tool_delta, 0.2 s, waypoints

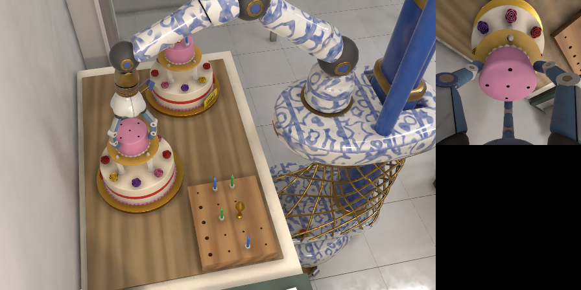R -242 991 809, -8 99 -13, 44 -8 -89, 96, tips 0 -57 147, 49 28 147, -47 27 146. Base. Camera 1217, 0 79 61, 100 0 0

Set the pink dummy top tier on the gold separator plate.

R497502479500500500510t500496500i505503500m494503500 B500500500
